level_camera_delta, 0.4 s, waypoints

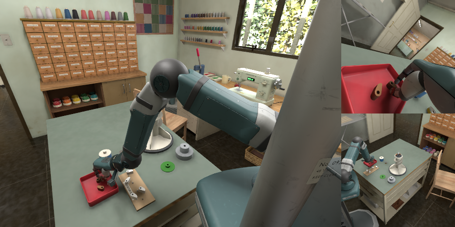R -299 607 544, -29 95 11, -85 -31 43, 6, tips 15 32 124, 16 62 126, 7 44 68. Base. Camera 635, 1 46 89, 100 -2 0

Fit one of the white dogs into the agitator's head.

R500497500500500500502t500498500i500502500m500500503 B500500500
